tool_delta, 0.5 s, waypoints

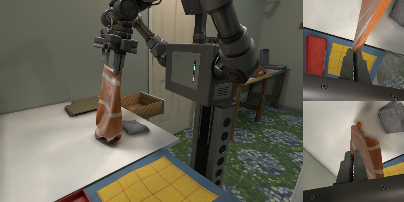R -226 104 835, -17 98 -9, 96 19 22, 4. L -124 102 628, -18 98 -8, 76 19 62, 4. Base. Camera 1235, 0 33 95, 100 0 0

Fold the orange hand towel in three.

R480504417505499502499 L476502416506500491496
